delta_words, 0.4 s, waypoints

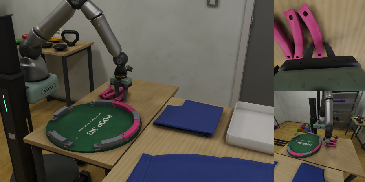R -87 676 1432, 0 100 0, 88 0 -47, 40. Camera 685, 0 41 91, 100 0 0

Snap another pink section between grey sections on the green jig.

R cw 1 close 40
